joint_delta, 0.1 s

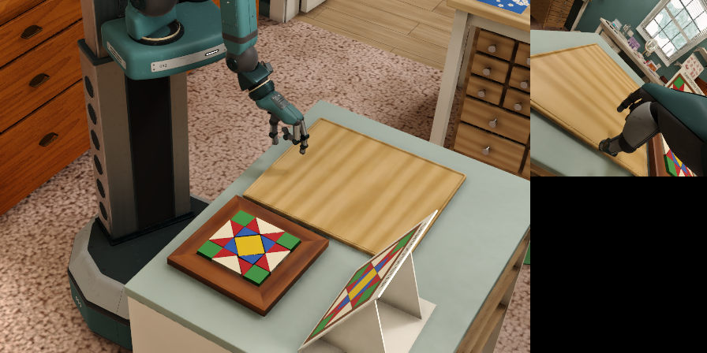R joints -21 29 145 -38 -2, 437 163 66, 13 2 -99, 91 39 13, 42, tips 15 8 125, 15 85 126, 6 44 74. Torso joints 644. Base. Camera 1789 -756 1352, -64 41 -65, 51 86 4

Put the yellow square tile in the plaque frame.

R462561498439520499t500499500i500500500m500500500 B500500500
